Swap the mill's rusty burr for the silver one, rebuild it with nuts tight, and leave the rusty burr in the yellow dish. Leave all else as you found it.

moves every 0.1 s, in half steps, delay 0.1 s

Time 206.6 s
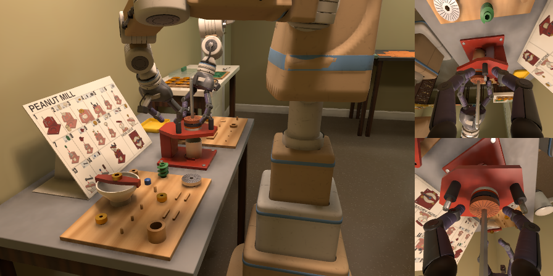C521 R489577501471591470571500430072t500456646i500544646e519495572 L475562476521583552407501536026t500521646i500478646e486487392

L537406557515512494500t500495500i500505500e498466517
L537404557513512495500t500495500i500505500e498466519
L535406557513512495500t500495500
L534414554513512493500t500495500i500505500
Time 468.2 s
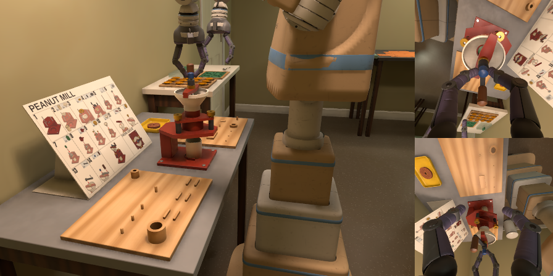C521 R511538556493598483591500459070t500457645i500543645e554458606 L489542500498599515401501486014t500514646i500484646e493460436

L503504497
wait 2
L501498498t500496499
Lt500498499i500503499
Lt500501500i500499500
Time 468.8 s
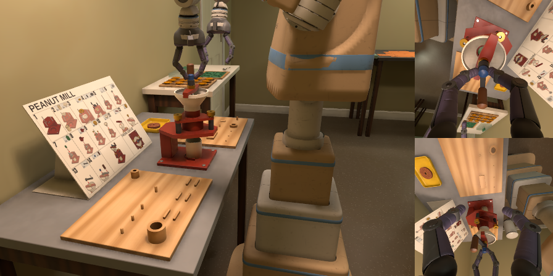C521 R511538556493598483591500459070t500457645i500543645e554458606 L489542500499599515401501486014t500515646i500484646e492461436

Lt500503500i500497500
Lt500505500i500495500
hold
Lt500504500i500498500
Li500499500
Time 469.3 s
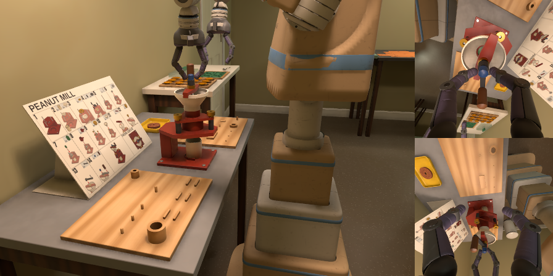C521 R511538556493598483591500459070t500457645i500543645e554458606 L489542500499599515401501486024t500520646i500479646e492461436

Lt500502500
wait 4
L501494498
L501486498
L503476497
